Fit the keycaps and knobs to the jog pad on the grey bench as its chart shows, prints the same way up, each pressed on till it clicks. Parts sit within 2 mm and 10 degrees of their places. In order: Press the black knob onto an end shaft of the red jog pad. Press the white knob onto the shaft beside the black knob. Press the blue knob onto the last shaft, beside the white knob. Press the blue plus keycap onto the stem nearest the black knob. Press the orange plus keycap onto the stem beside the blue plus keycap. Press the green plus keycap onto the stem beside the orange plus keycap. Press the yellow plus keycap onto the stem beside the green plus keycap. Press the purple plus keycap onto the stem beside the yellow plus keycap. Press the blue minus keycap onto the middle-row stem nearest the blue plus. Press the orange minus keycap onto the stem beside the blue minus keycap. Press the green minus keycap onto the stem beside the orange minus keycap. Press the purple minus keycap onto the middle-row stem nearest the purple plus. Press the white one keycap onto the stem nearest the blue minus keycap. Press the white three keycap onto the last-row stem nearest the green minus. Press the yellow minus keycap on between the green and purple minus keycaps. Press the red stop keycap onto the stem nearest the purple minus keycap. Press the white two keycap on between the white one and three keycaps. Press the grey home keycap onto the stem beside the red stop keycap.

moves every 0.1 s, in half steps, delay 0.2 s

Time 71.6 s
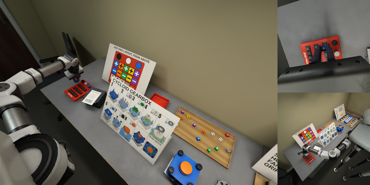C548 R386665429474594522565500576017e373594330

hold
R500504500
hold
hold
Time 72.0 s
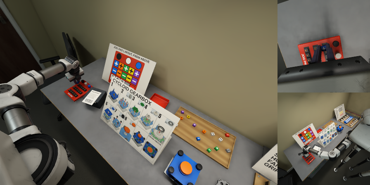C548 R385667429474594523565499576017e373595330

hold
R502508502
R502516504
R502518504498500502500
R500512502
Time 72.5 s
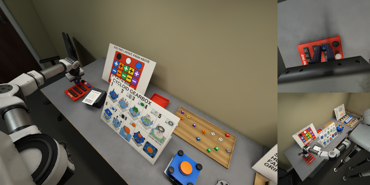C548 R386669429474594523565500576017e374596331

R500510502
R500508500500498498510
R500504500500500498506
R500502500500500500500
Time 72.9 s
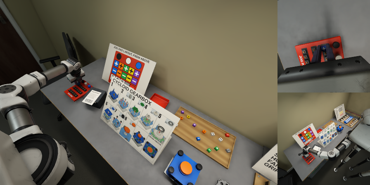C548 R386671430474594522564500576017e374597332

hold
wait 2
R500500500500500498500
R502500498493500491500
R502502498485500483500
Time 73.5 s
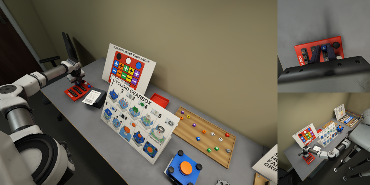C548 R386671430474594522564500576023e374598332

R502504498478500472500
R502504496472500468500
R504502496476500472500
R504502498485500481487
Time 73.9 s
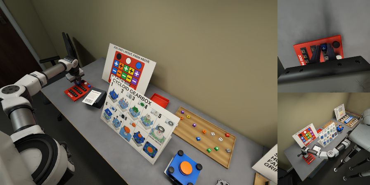C548 R386672429488599510564500577023e378602336

R500500498493500491500
hold
hold
R500500500500500500500
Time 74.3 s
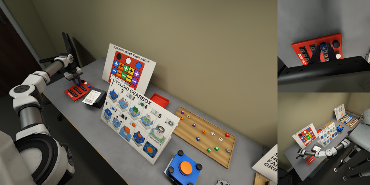C548 R387672429500600500564500576023e382604339

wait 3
R500504500
R500508500
R500516500
R500524500
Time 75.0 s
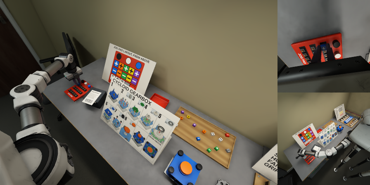C548 R387672429500600500564500576017e382604339

hold
hold
R500510500
R500498500
R500494500
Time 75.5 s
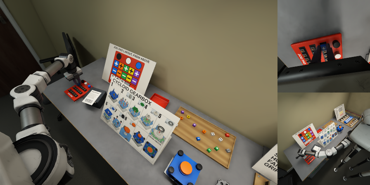C548 R387672429500600500564500576018e382604339

hold
hold
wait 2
R500496500
R500498500500500500510
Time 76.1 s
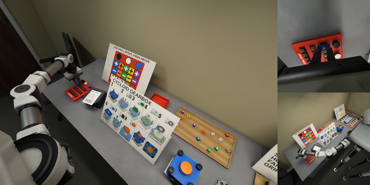C548 R387672429500600500564500577018e382604339

R500498500500500500508
hold
hold
hold
hold
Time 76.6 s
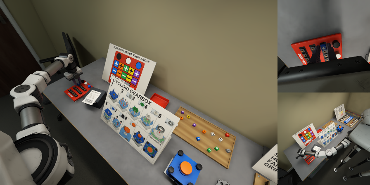C548 R387672429500600500564500577028e382603339

R500498500
R502474498
R508446499
R537424495500502500500
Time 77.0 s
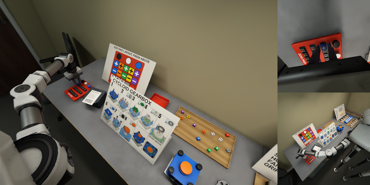C548 R387670429500600500564500577026e382602339

R571416492500506500500
R597418488500510500500
R610428485500512500500
R616436483498516500500
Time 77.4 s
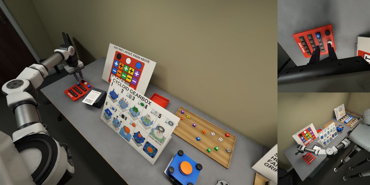C548 R400653427500600500567500574026e382593338

R618440481498518500500e525474514
R618444481500520498500
R618448479500524498500
R618450477500526500500
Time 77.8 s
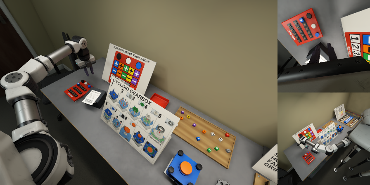C548 R424640423500600500576500565026e386587341

R618452477500526500500
R618456475498528500500
R617458471498530498500
R615462467500534498500
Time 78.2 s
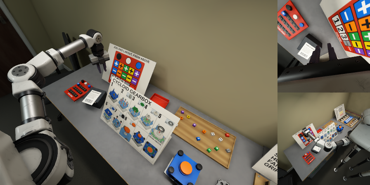C548 R449630418499600500587501549026e396581345

R613466463500536500500
R614476457500538500500
R612484451500540500500
R609494446500540500500
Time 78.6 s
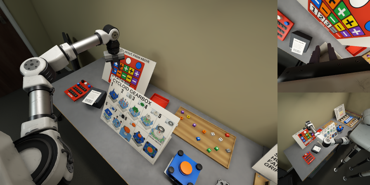C548 R474623410500600500597500525026e407577350

R607504442500538498500
R607514440500536498500
R607520438500534500500
R609526440500532500500
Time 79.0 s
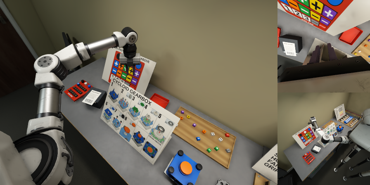C548 R497624398500600500600500497026e418577353

R609530440498530500500
R609534440498528500500
R611536441500526498500e582524508
R611536441500522498500e588526505
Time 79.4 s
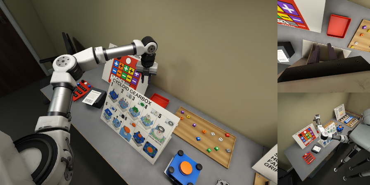C548 R520630385499600499597501474026e434579356

R611538441500520500500
R613540443500518500500
R613542443500516498500
R613544443500514498500
